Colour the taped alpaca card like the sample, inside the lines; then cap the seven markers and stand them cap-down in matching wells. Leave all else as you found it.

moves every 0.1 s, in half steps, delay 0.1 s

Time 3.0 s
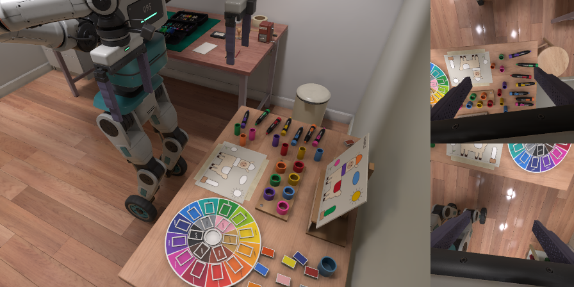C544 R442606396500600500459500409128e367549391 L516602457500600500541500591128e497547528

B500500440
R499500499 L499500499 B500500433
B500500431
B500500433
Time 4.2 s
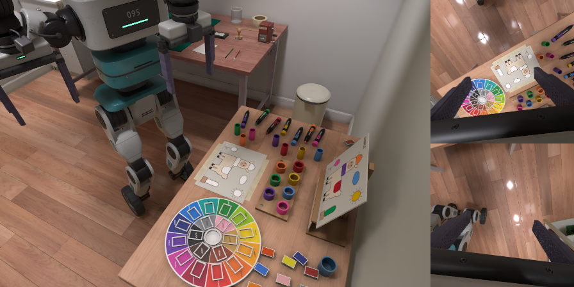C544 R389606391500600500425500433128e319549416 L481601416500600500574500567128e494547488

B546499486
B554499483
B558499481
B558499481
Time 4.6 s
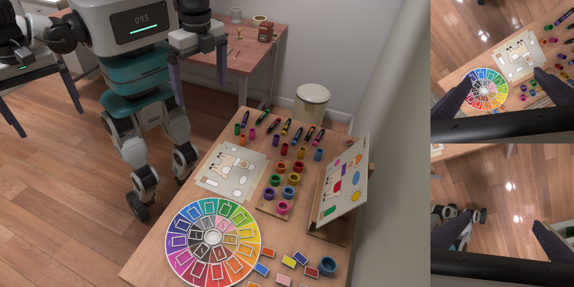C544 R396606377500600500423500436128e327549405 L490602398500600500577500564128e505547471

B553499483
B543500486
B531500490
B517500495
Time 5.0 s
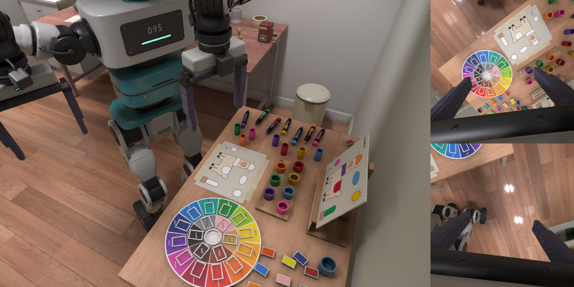C544 R405607359500600500420500441128e337549391 L499602376500600500580500560128e518547447

hold
hold
hold
hold
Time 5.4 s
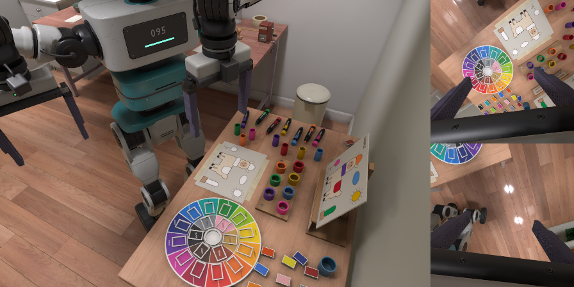C544 R406606356500600500419500441128e339549389 L500602372500600500581500559128e520548443

hold
hold
hold
L513510499489494505460
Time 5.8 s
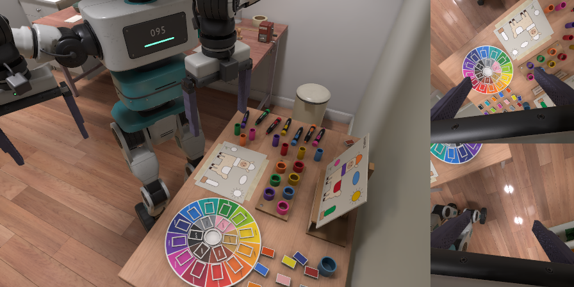C544 R406606356500600500419500441128e339549389 L500602372500600500581500559128e520547443

L524524497477486511460
L535542497465478519460
L537554495457470527500
L533554494454466535460
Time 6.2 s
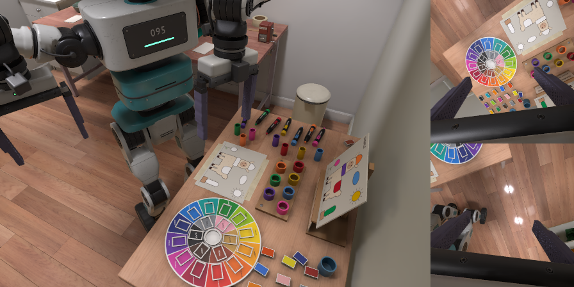C544 R406606356500600500419500441128e339549389 L505607371494598484574516565127e535548453

L527546491453466541460
L519534491452466545460
L514522492450468549472e566564602
L511506500452470554500
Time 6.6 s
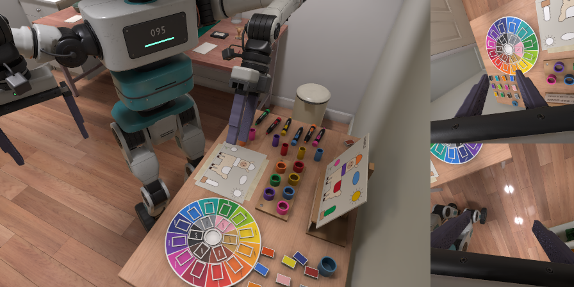C544 R406606356500600500419500441128e339549389 L511617370476581446544559568047e557561475

L508494512453472558500
L506492530461476561500
L506496544470480561500
L514518547488476558500
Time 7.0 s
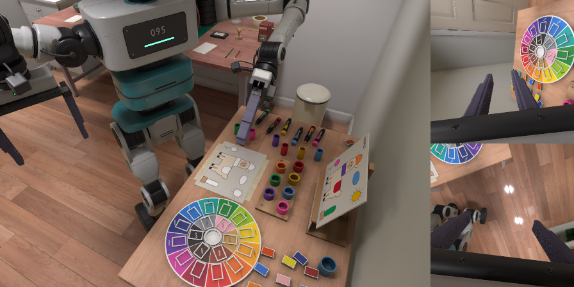C544 R406606356500600500419500441128e339549389 L514618374463539416492589545038e567581502

L525548547510470554500
L543564540531458545500e488572552
L559570527548448537500
L564562530556442530500
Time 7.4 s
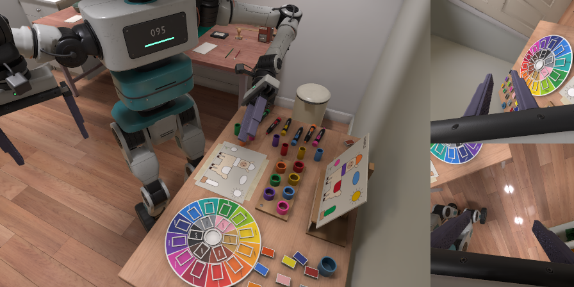C544 R406606356500600500419500441128e339549389 L519626383471535411454577545038e566596513

L559552546559438524500
L545538568559442519500
L531528586558448515500
L519518584546460509500
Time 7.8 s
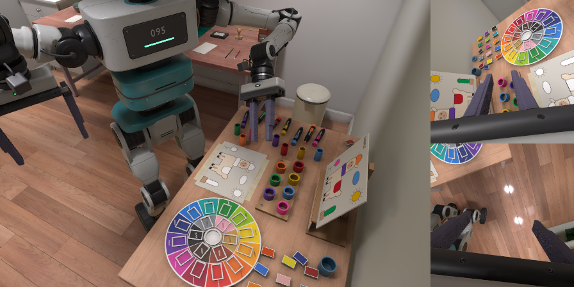C544 R406606356500600500419500441128e339549389 L532637393498567426421545542038e566596511

L508508567534474504500
L503504538521486502500
L500502514
hold
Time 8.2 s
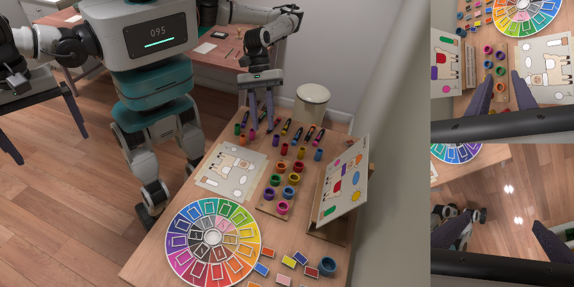C544 R406606356500600500419500441128e339549389 L535640407509584447411531533038e566593507

hold
hold
hold
L509504516510502505500
L523512536522502509500
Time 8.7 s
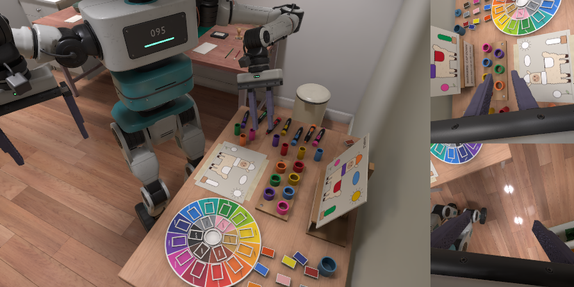C544 R406606356500600500419500441128e339549389 L535640408509585448411530534038e567593507

L536528556535502511500e502484517
L546546572544502511500e501488513
L551556578548502510500
L553560579551502504500
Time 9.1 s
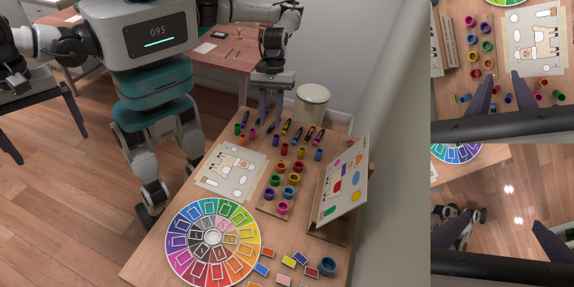C544 R406606356500600500419500441128e339549389 L545649424500598478410509542038e567590510

L551562581550500497500
L550562579547500492500
L553562579546502487500
L553560577546502484500
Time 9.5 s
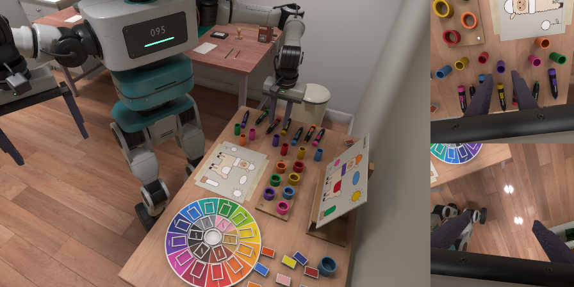C544 R406606356500600500419500441128e339549389 L556663442504599515410497544038e566593506

L550560574543502479500
L547556568538502476500
L537542553528502480500
L526528536517502484500
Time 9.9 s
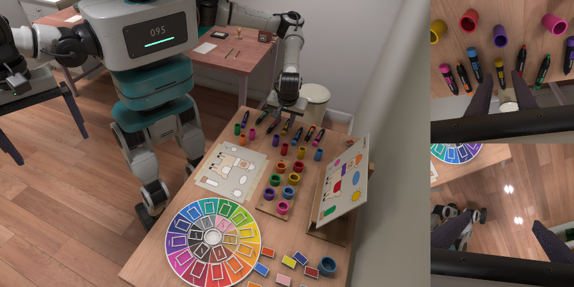C544 R406606356500600500419500441128e339549389 L565674455517590540410497544038e566596501

L514514517509502492500
L503504506503500497500
hold
L499500499
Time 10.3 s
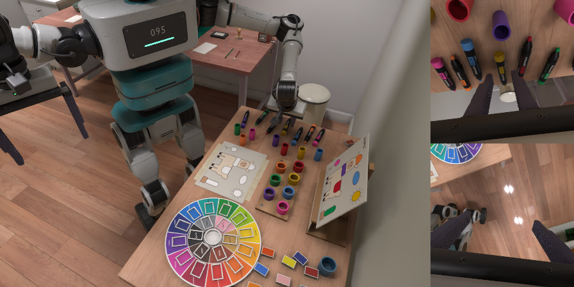C544 R406606356500600500419500441128e339549389 L568677459522586545410500544038e565598500

hold
hold
L499516499
L500530497
L501534499
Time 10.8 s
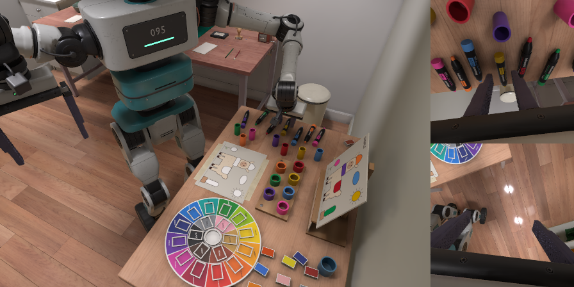C544 R406606356500600500419500441128e339549389 L568679459522586545410500544038e565600499

L499532499
L497524500
L500514500500500500462
hold
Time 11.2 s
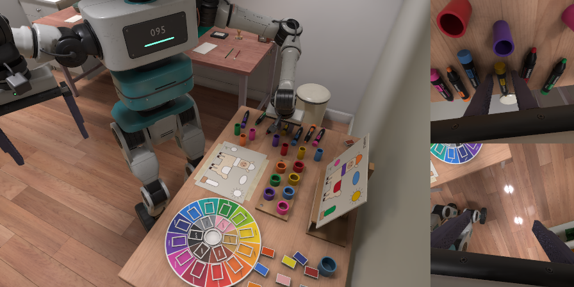C544 R406606356500600500419500441128e339549389 L568685458522586545410500544038e564602498

L500502500
hold
hold
hold
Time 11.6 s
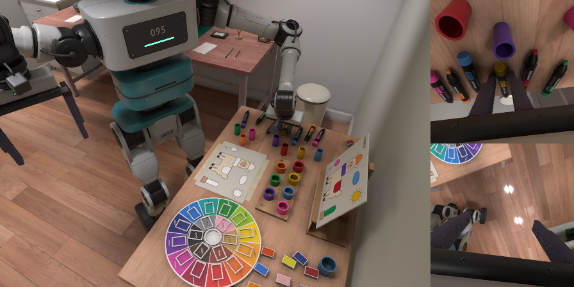C544 R406606356500600500419500441128e339549389 L568685458522586545410500544020e564602498

L500496500
L496480496497500500500e504486502
L490458487494500503500e507476507
L480438467484500509500e508470514
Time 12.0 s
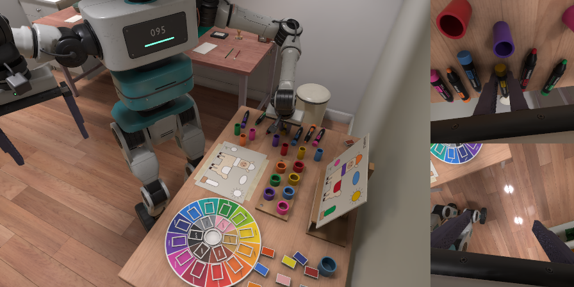C544 R406606356500600500419500441128e339549389 L567682458522587544410500544019e565599499

L465430445474500513500
L453436429467500517500
L445446418461500520500
L442454415457500521500
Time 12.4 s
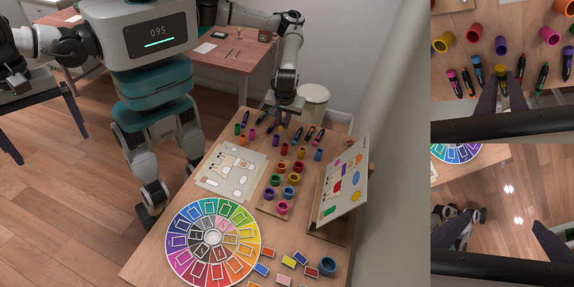C544 R406606356500600500419500441128e339549389 L560670447514595528410500544019e566595501

L440462413455500523500
L438470410454500524500
L438474408453502525500
L439478409451502524500
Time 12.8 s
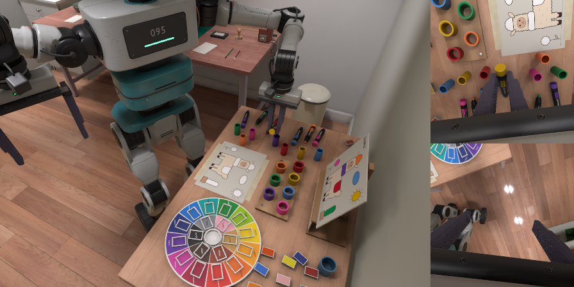C544 R406606356500600500419500441128e339549389 L547661427497600494410500544019e566594504

L439484409451500524500
L438490410453500525500
L438494410453500525500e494528511
L441500410451500524500e491534505
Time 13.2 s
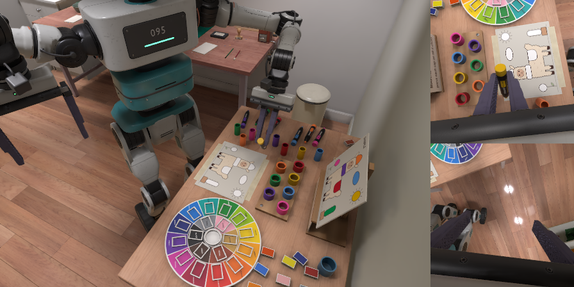C544 R406606356500600500419500441128e339549389 L533657407479589460411500545019e565599507

L442506412451500524500
L443516419453500523500
L448524428457500521500
L463530447470500515500
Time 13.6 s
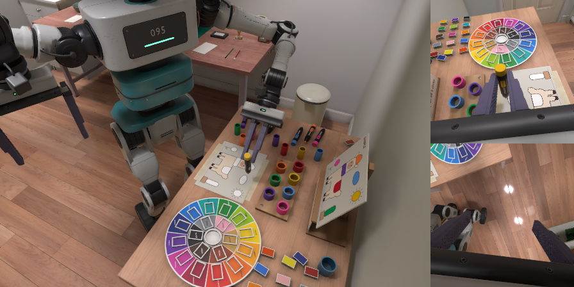C544 R406606356500600500419500441128e339549389 L520658388465565432411500545019e563608507

L480530470483500508500
L490520487
L497508497497500500500
hold
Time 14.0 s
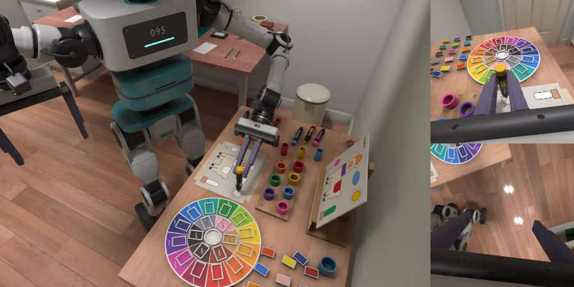C544 R406606356500600500419500441128e339549389 L515663380461550423411500546019e559617504

hold
hold
hold
L501508501501500501500
L501514501
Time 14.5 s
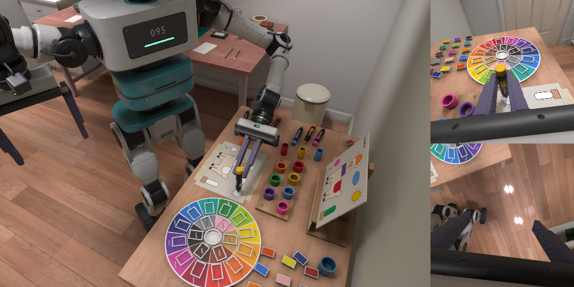C544 R406606356500600500419500441128e339549389 L515663380461550423411500546019e559617504

L501516501
L500512503
L498506510
L495504515
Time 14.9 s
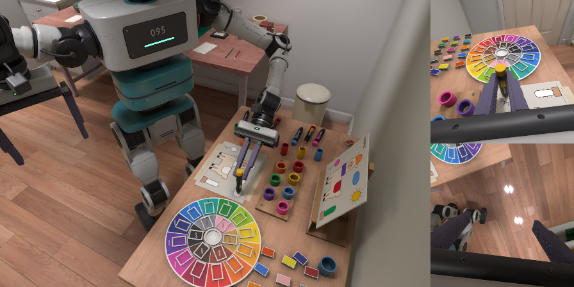C544 R406606356500600500419500441128e339549389 L515666381460550423411500546019e559618505

L489504505
L485504490
L498504486
L517504489
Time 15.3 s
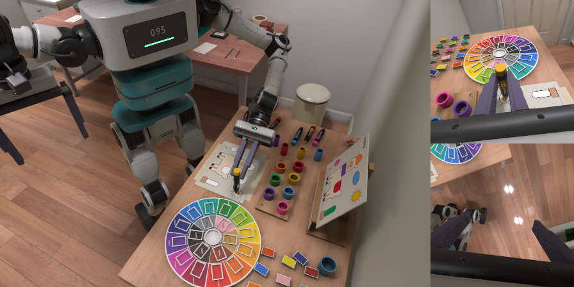C544 R406606356500600500419500441128e339549389 L513666381460550423411500546019e558618504

L523504501
L514504512
L507504519
L499504520
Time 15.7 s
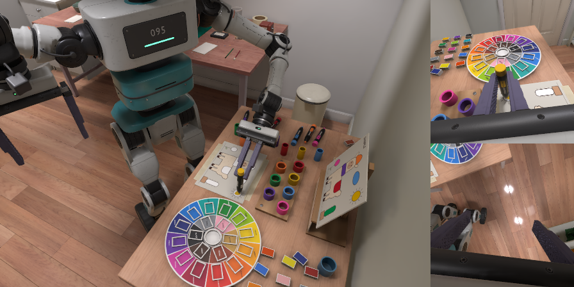C544 R406606356500600500419500441128e339549389 L516666382460549423411500546019e559618506

L491504514
L481504507
L477504496e502498487
L479504487
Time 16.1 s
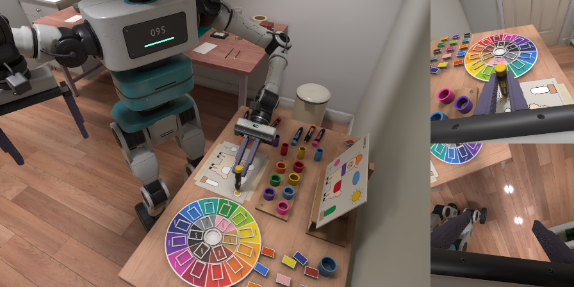C544 R406606356500600500419500441128e339549389 L514666384461550423411500545019e559617507

L488504481
L498504480
L509504483
L517504486
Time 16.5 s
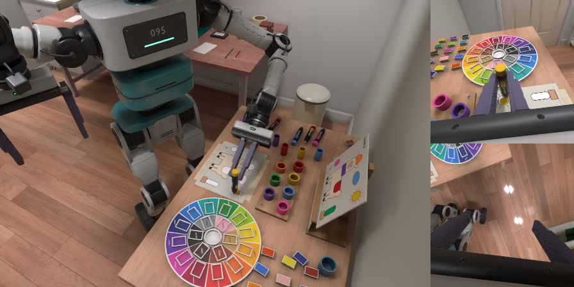C544 R406606356500600500419500441128e339549389 L512666380460550423411499546019e559618503

L523504492
L523504501
L521504511
L514504517
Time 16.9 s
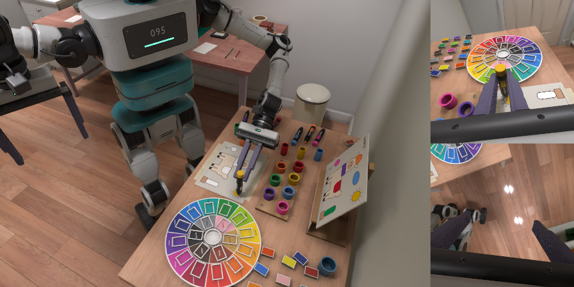C544 R406606356500600500419500441128e339549389 L516666379460550423411499546019e559617503

L504504521
L495502521
L487498512
L483490505503500500500
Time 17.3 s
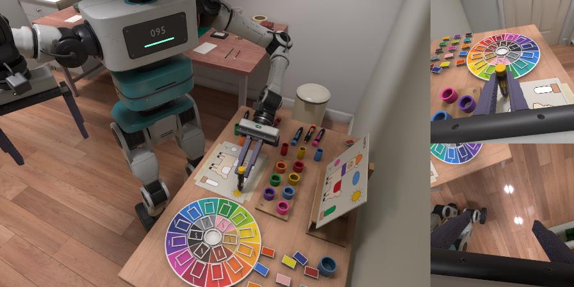C544 R406606356500600500419500441128e339549389 L516666383460550423411500545019e559616507

L494480508506500497500
L514472520513500493500
L531468539524502488500
L542468556533502483500
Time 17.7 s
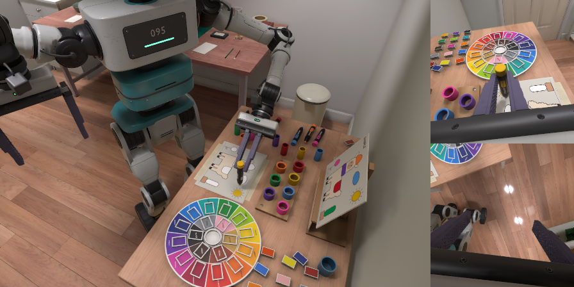C544 R406606356500600500419500441128e339549389 L517661387462557427411499545019e561613507

L552472567539500480500
L556480571543500479500
L557488575545500477500e513450496
L557496578545500477500e510456490
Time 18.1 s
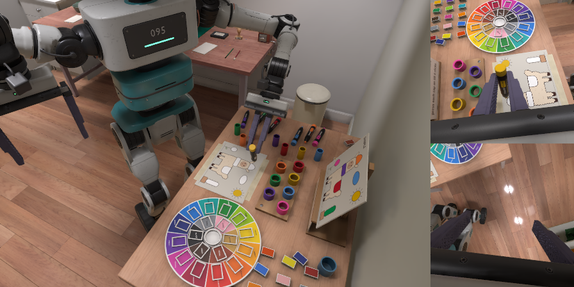C544 R406606356500600500419500441128e339549389 L528656401473581448411500545019e565602509

L560506578545502477500
L560512578546500479500
L558518580546500479500
L558524580545502477500
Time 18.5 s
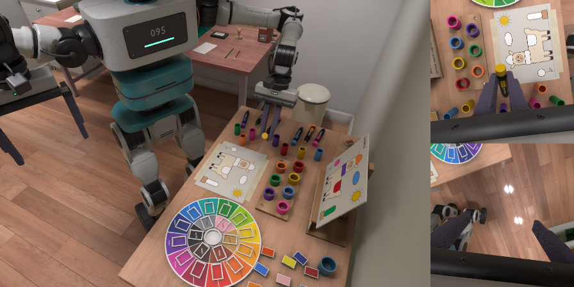C544 R406606356500600500419500441128e339549389 L541657419488597478411499545019e566594507

L558532580545502477500
L560538578545500477500
L557544575542500477500
L554548572539500480500
